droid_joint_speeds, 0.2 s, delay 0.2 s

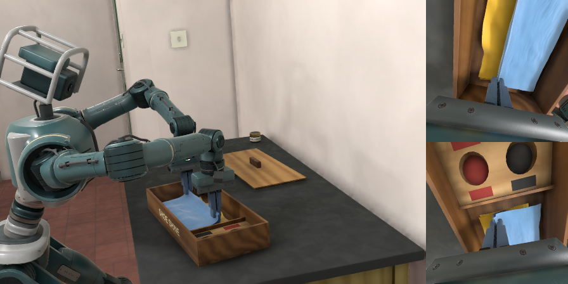R joints 113 54 -113 101 -77 83 -58, 463 -278 53, -1 1 -100, -98 -19 0, 3. L joints 111 0 -108 84 114 -76 -1, 421 -70 54, -1 1 -100, -98 -19 0, 2. Torso joints 250. Base. Camera 212 -1549 605, 19 95 -26, 97 -22 -8

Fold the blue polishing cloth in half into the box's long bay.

[-0.01, -0.01, 0.00, -0.02, 0.00, -0.01, -0.01, 0.97, -0.03, 0.02, 0.00, -0.01, -0.01, 0.02, -0.03, 0.97, 0.000, 0.000, 0.000, 0.00]
